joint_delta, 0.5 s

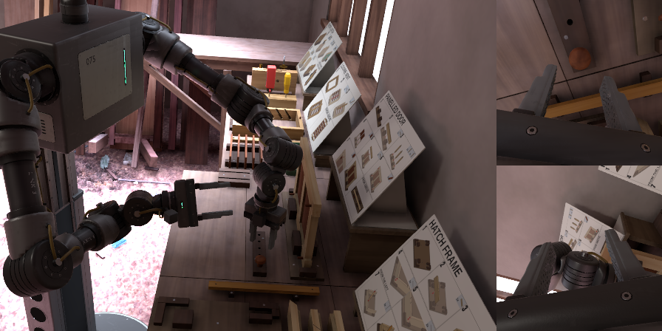R joints 35 33 -95 122 63 -22 -101, 501 -69 339, 87 48 10, 30 -36 -88, 56. L joints 64 9 -80 61 -82 -25 39, 551 105 110, 0 0 -100, 99 -17 0, 50. Torso joints 910. Base. Camera 878 -1045 1015, -28 83 -49, 93 36 7

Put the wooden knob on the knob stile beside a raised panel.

R500500500501500500500500 L491472389416618564454500 B500500500
